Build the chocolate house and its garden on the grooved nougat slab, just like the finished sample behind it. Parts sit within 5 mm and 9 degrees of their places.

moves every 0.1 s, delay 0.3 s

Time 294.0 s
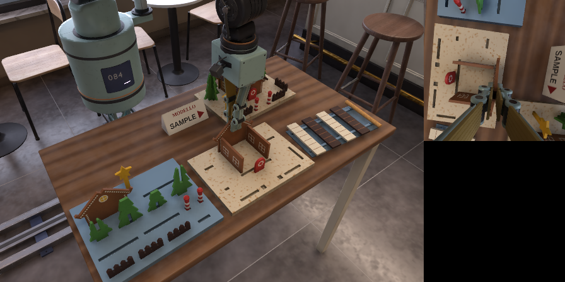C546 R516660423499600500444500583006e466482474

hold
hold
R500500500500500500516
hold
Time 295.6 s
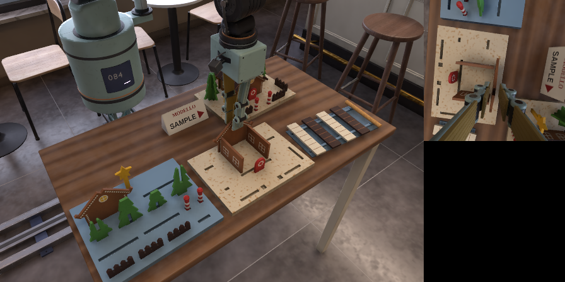C546 R515653422500600499444501583022e462477478

R470492475
R460494469
R455497465
R454499464
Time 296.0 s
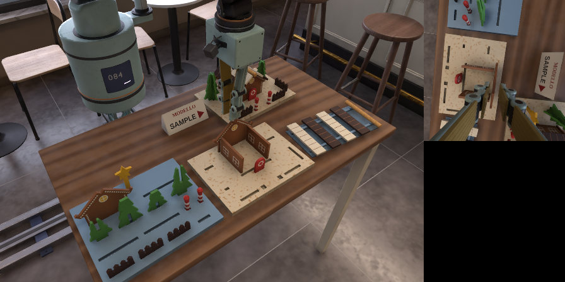C546 R510644418500600499444501583022e455473478

R454501464
R453503464
R454503465499499501500
R454504464
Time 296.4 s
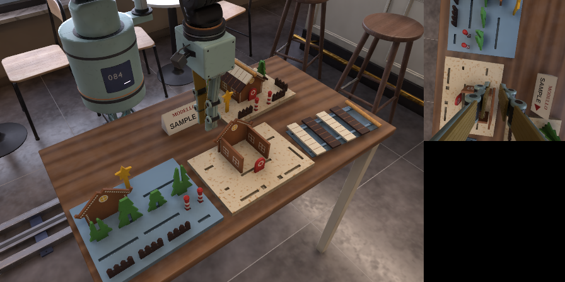C546 R492643405501600500444500583022e444473470

R454504464
R454505464
R454504464
R454505465
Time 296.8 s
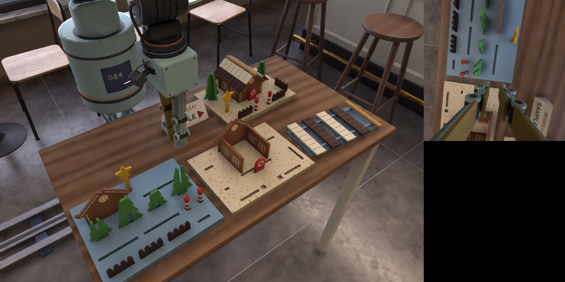C546 R473644390501600501443500582022e434475462

R454505465499499502500
R455505465
R460504468
R467504474
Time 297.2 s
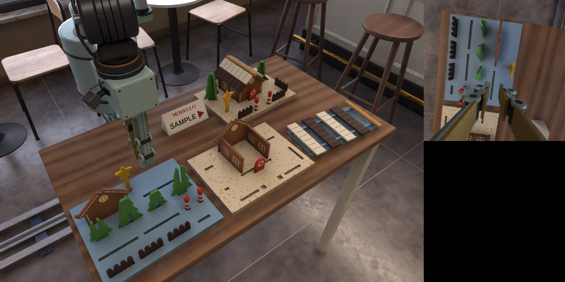C546 R454646376501600501443500582022e424479453

R476503481
R482502486
R490501492
R495500495
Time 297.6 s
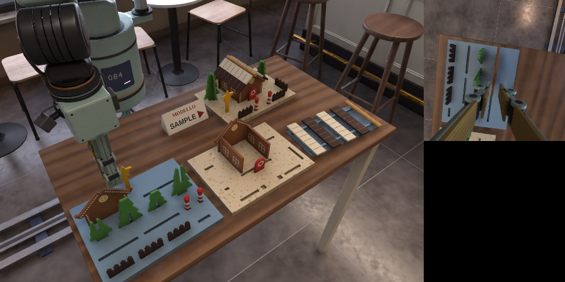C546 R438648364501600501442500582022e416482446

R498500498
hold
hold
hold
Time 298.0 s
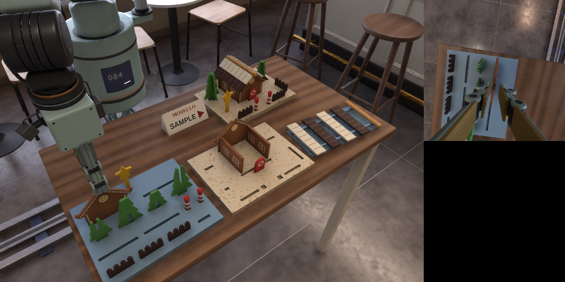C546 R434648361500600500442500582022e415483445

R500501500
R500504500
R501508501
R501513501
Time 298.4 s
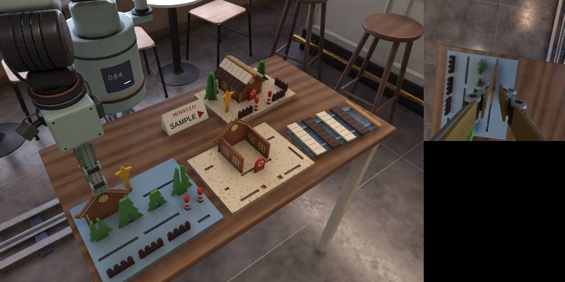C546 R434648361500600500442500582022e415483445

R500518500
R500522499
R500520500
R500515501
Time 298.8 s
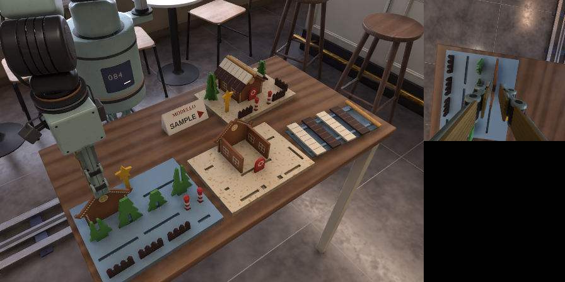C546 R434652361500600500442500582022e416485443

R500510500
R500506500
R500503500
hold
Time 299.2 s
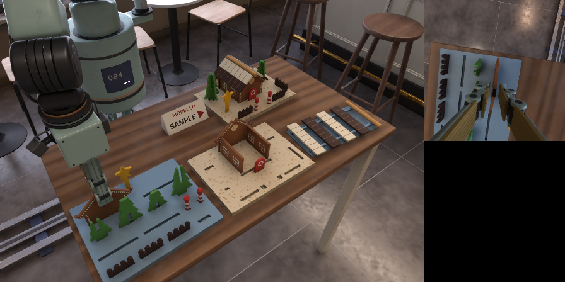C546 R434659361500600500442500582022e416489439

R500501500500501500478
hold
hold
hold
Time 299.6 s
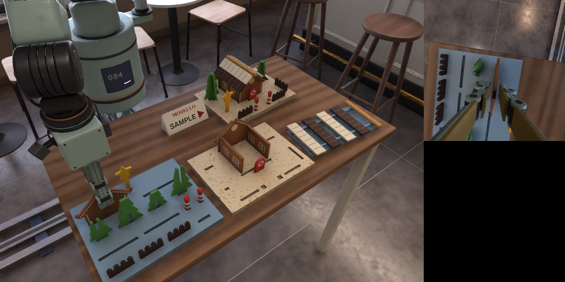C546 R434661361500600500442500582022e416489439

hold
hold
hold
hold
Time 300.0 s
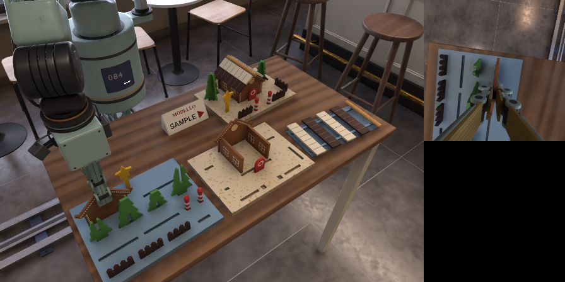C546 R434661361500600500443500582006e417489439

R500496500
R500492500
R500483500
R500476500
R502466501
R506461502
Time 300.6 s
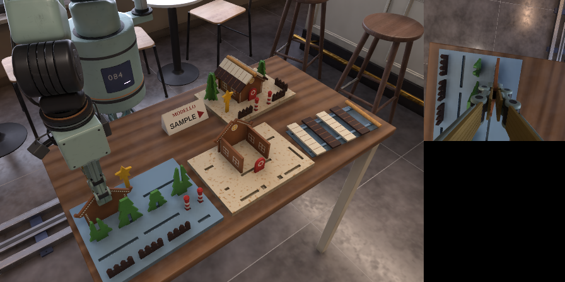C546 R434659361500600500443500582006e416488441

R513455505
R520454508
R530458512500500501500
R538466516
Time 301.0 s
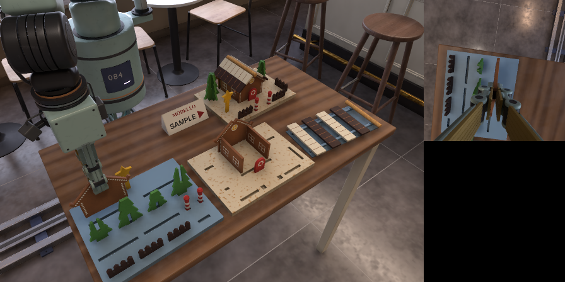C546 R436644362500600499443500582006e416480449

R545477518500500501500
R548484519500500501500
R550492520
R550497520500500500500
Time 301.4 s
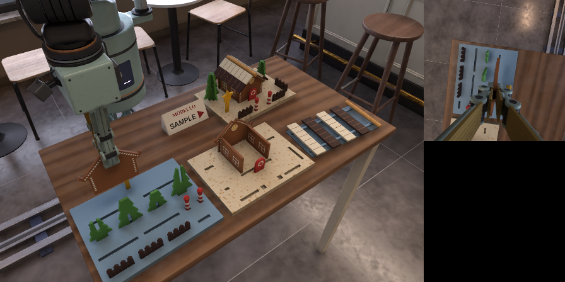C546 R449629367498600498443500582006e422473459

R550501520
R551504520500500499500
R551507521500500500500
R550509521
